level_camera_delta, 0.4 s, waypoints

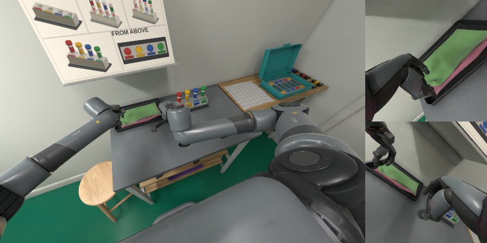R -82 467 405, -10 96 26, -35 -28 89, 44, tips 17 17 123, 26 77 125, 6 77 125, -13 40 66. L -357 558 464, -2 100 -1, 24 -1 -97, 38, tips 17 -20 123, 26 -74 125, 6 -74 124, -13 -40 66. Base. Head -22 51. Camera 1412, 0 78 63, 100 0 0

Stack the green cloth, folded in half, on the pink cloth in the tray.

R500500500t500501500i500499500m500500500r500500500 L497501504500507499489t499499500i500503500m500502501r500501500 B500500500
